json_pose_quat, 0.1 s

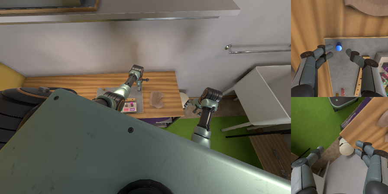R 453 -206 163, 0 0 -100, 32 95 0, 80, tips 0 -49 146, 12 48 146, -12 48 146. L 532 252 68, 1 0 -100, -94 -35 0, 32, tips 0 25 146, 12 -24 147, -12 -24 147. Base. Head 22 64. Camera 109 23 865, 40 16 -90, 37 -93 0
{"right": {"position": [0.453, -0.206, 0.163], "rotation": [0.000, -0.161, -0.987, -0.002], "gripper": 0.080, "thumb": [0.000, -0.049, 0.146], "index": [0.012, 0.048, 0.146], "middle": [-0.012, 0.048, 0.146]}, "left": {"position": [0.532, 0.252, 0.068], "rotation": [0.001, -0.823, 0.569, -0.003], "gripper": 0.032, "thumb": [0.000, 0.025, 0.146], "index": [0.012, -0.024, 0.147], "middle": [-0.012, -0.024, 0.147]}, "base": [0.000, 0.000, 0.000], "head": [0.382, 1.124]}

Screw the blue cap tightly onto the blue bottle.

{"right": {"middle": [-0.012, 0.049, 0.146]}, "left": {"position": [0.532, 0.252, 0.064], "middle": [-0.012, -0.025, 0.147]}, "head": [0.381, 1.124]}
